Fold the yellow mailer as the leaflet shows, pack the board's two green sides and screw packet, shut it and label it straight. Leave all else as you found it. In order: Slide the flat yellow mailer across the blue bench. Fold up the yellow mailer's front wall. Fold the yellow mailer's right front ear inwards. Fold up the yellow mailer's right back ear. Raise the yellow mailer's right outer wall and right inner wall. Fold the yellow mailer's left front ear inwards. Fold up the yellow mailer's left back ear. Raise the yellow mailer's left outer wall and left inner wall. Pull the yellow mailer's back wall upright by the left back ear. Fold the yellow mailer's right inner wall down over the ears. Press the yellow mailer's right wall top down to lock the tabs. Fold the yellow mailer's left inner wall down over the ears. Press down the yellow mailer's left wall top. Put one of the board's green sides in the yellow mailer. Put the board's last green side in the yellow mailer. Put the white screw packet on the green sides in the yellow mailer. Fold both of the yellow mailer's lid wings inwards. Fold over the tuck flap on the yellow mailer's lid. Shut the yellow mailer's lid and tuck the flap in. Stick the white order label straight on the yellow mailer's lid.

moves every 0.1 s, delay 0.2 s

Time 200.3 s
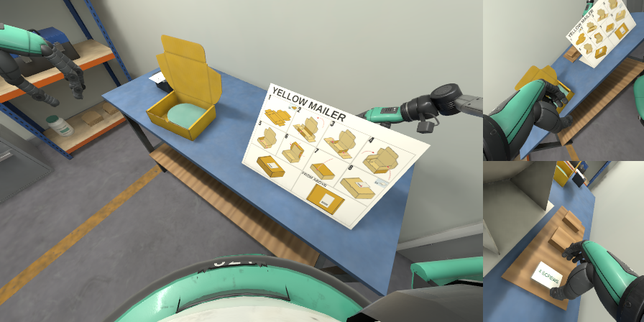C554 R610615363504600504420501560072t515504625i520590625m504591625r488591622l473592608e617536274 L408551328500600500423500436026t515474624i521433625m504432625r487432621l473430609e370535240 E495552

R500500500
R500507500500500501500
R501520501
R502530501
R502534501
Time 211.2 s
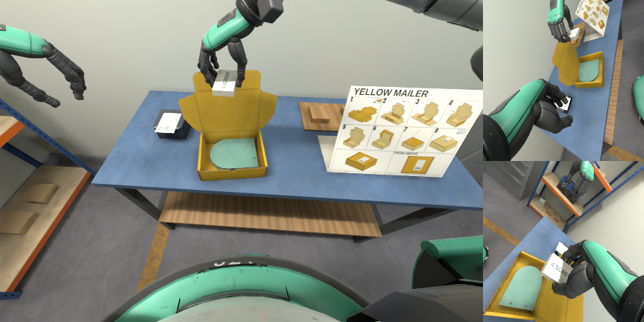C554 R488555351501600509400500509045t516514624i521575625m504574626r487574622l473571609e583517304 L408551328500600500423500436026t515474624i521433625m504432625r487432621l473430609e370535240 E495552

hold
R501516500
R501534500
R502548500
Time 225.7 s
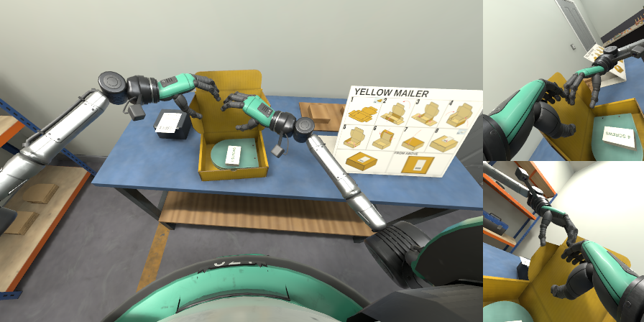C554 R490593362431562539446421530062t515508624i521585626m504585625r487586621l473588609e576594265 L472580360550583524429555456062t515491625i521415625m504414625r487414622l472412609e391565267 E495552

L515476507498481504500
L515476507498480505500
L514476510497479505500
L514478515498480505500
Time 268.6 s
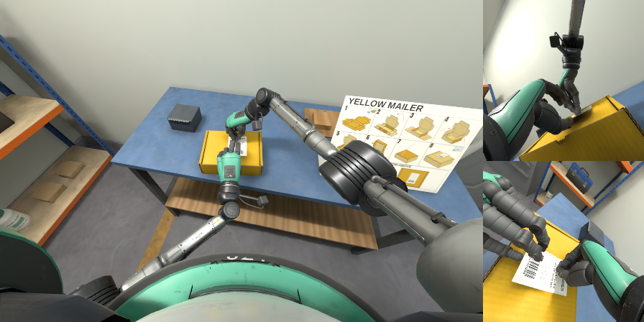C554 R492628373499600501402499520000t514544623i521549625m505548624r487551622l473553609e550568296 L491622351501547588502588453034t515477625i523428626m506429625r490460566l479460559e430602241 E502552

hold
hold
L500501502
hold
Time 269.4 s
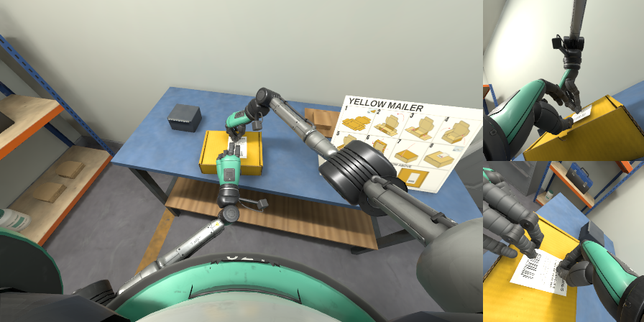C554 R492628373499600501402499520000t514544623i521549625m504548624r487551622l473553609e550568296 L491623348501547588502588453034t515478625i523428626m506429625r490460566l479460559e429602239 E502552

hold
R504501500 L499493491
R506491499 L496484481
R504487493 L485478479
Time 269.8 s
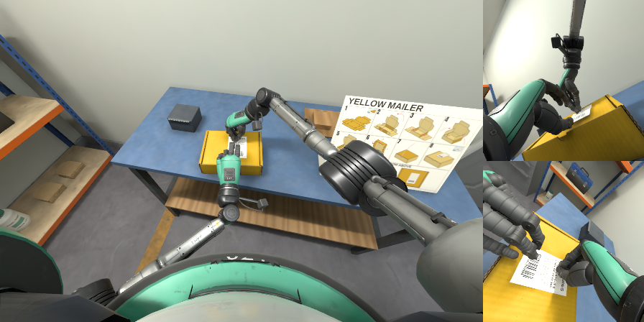C554 R492628373499600501402499520000t514545623i521549625m504548624r487551622l473553609e550568296 L491623348501547588502588453034t515478625i523428626m506429625r490460566l479460559e429602240 E502552

R501488485 L473475484
R500497480e520512490 L463475490
R499505481 L459476494
R499513488 L458477497
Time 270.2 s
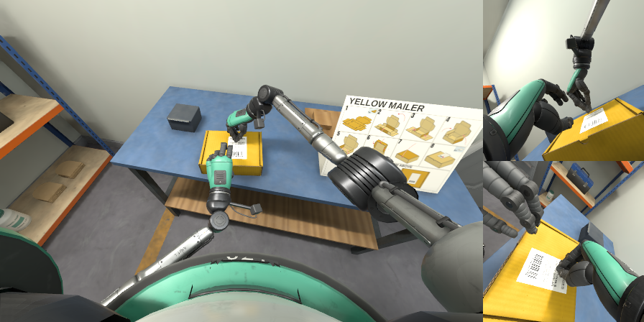C554 R493624368500600501402500520000t514545623i522550625m504549624r487551622l473553609e555571294 L484613340501547588502588453034t515478625i523428626m506429625r490460566l479460559e422600231 E502552

R500516496 L460478497
R501511500t504520491i498487494m500495497 L464480497
Rt502511495i499493497m499498499 L471484498
R501498500t501502498i500498499m499500500 L483491500
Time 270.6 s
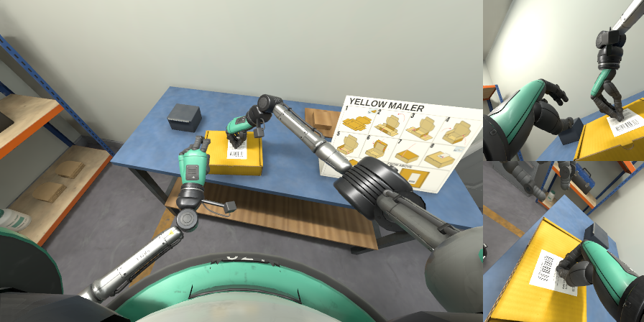C554 R493628364500600500402500520000t514545623i522549625m504549624r487551622l473553609e559575291 L469605339502547588502588453034t515478625i523428626m506429625r490460566l479460559e407594226 E502552

R501490498t501498500i501500500m500501501 L494497501
R500486491i500499500
R500489482
R499498477
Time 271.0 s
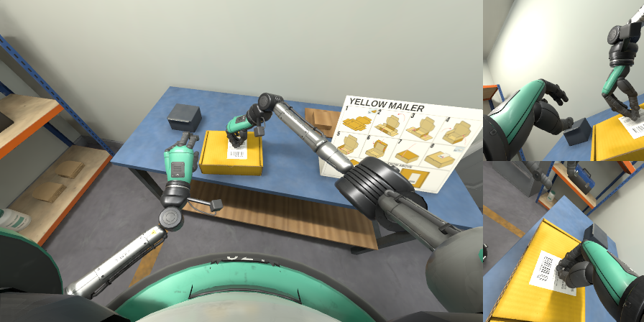C554 R493626364500600500402500520000t514542623i523551626m503550625r487551622l473553609e560575290 L461601338502547588502588453034t515478625i523428626m506429625r490460566l479460559e401589224 E502552

R499506478t500501499
R499513486
R500515495
R501511500m500499499
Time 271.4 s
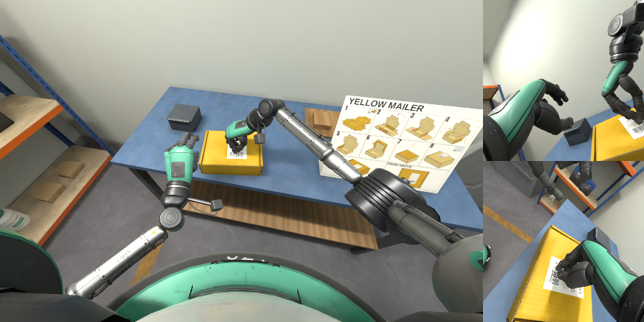C554 R493626355500600500402500520000t514542623i522551626m504550625r487551622l473553609e566579287 L461600338501547588502588453034t515478625i523428626m506429625r490460566l479460559e401589224 E502552

R500505500
hold
hold
Rt501503500
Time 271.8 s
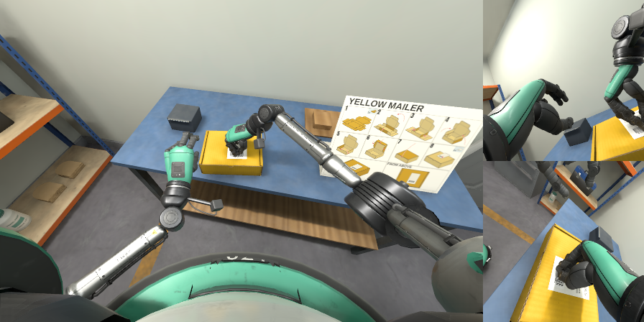C554 R493629355500600501402500520000t514541623i522550625m504549624r487551622l473553609e566580285 L461600338501547588502588453034t515478625i523428626m506429625r490460566l479460559e401589224 E502552

hold
L500500500
Rt501507498i499497499m500499500 L500499499
Rt503519492i498490495m501496498
Rt505529485i498484492m501493496
Rt505529486i497483492m501493496
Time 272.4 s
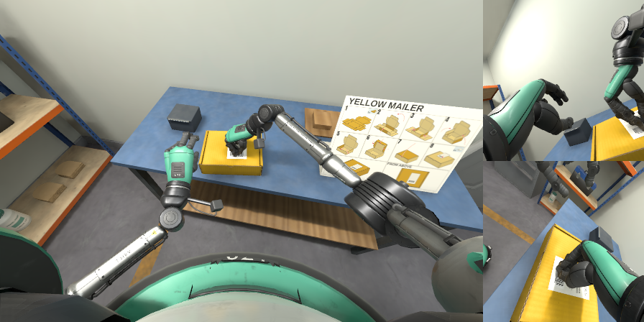C554 R493628355500600501402500520000t514542623i522550626m504549625r487551622l473553609e566580285 L461600338501547588502588453034t515478625i523428626m506429625r490460566l479460559e401589224 E502552

hold
R502495501t506521490i500487494m500496497r500503501l499503501 Lt500505500i500495500m500495500
R501478500t503496500i500510501m499514502r499516502l497514503 Lt500510500i500490500m500489500
R508462499t502471504i500529502m499535503r500528501l498527502 Lt500515500i500485500m500485500
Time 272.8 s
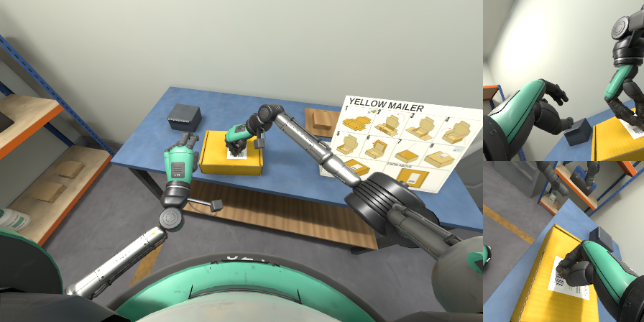C554 R493628355500600500402500520000t513547622i522549625m504550625r487551622l473553609e566580285 L461600338501547588502588453034t515478625i523428626m506429625r490460566l479460559e401589224 E502552

R522458494t501459503i501536500m499536501r500530500l500531499 Lt500514500i500487500m500486500
R537464489t501462502i500528499m501525499r501520499l501521498
R547472486i499516498m501511497r501511499l501513497 L500500500
R553478485r500507499l501507498
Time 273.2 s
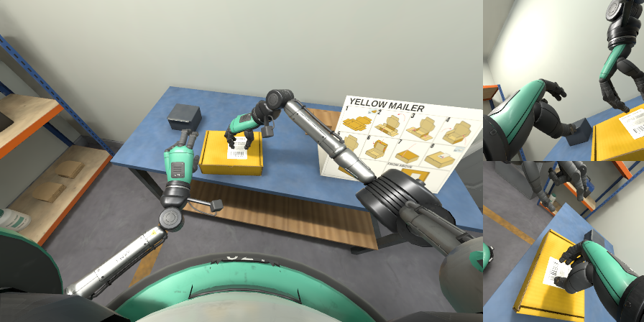C554 R499615353500600501402500520048t515518626i522580627m503583627r487580623l471582611e571578286 L461600338501547588502588453065t515493625i523413626m506413625r490460566l479460559e401589224 E502552

R554480485499500500500r500505499
R550480486t500499500e538490481
R544482487
R532488490
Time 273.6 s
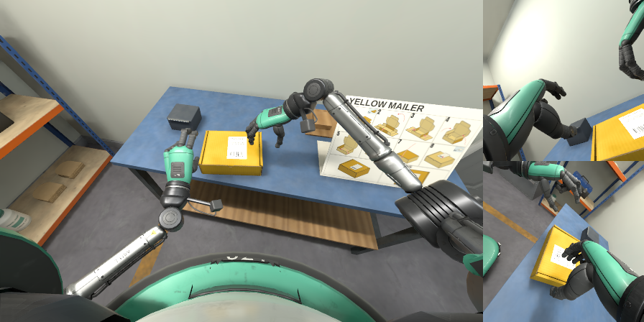C554 R519605347500600501402500520070t515504625i521589626m504589625r488589622l472591609e587576279 L461600338501547588502588453070t515496625i523411626m506411625r490460566l479460559e401589224 E502552

R516494495
hold
hold
hold
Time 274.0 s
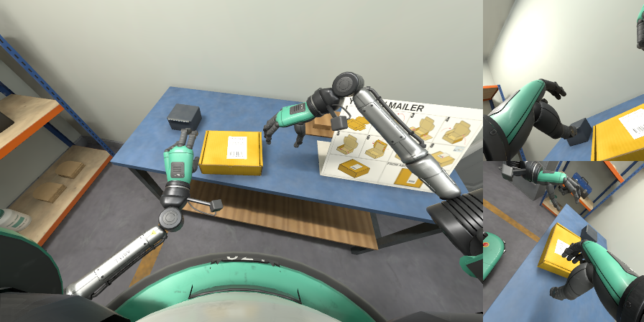C554 R530600344500600500402500520070t515504625i521589626m504590625r488590622l472591609e596573273 L461600338501547588502588453070t515496625i523411626m506411625r490460566l479460559e401589224 E502552

hold
R500500500
hold
hold
hold
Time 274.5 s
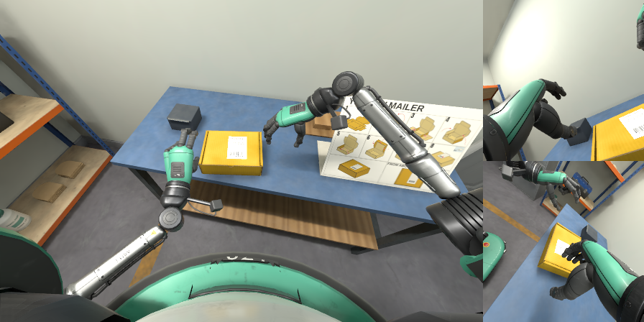C554 R530601344500600500402500520070t515504625i521589626m504590625r488590622l472591609e597573273 L461600338501547588502588453070t515496625i523411626m506411625r490460566l479460559e401589224 E502552

hold
hold
hold
hold
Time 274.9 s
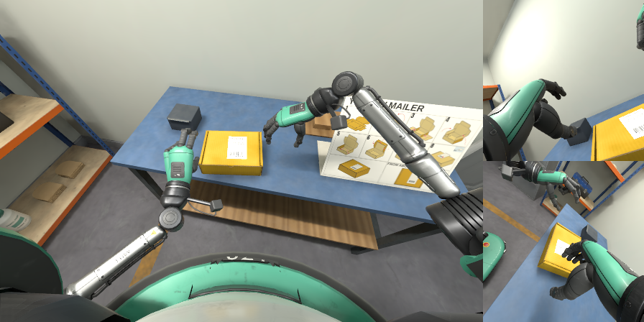C554 R530601344500600500402500520070t515504625i521589626m504590625r488590622l472591609e596573274 L461600338501547588502588453070t515496625i523411626m506411625r490460566l479460559e401589224 E502552

hold
hold
hold
hold
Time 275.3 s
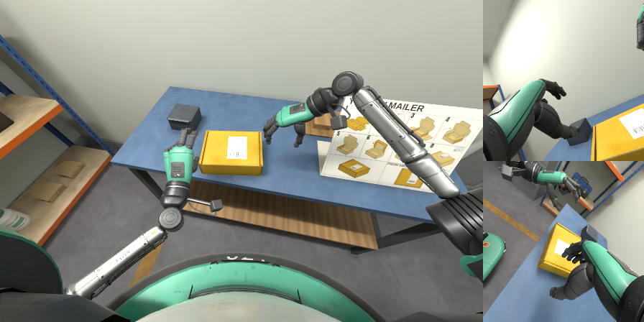C554 R530601344500600500402500520070t515504625i521589626m504590625r488590622l472591609e596573274 L461600338501547588502588453070t515496625i523411626m506411625r490460566l479460559e401589224 E502552

done
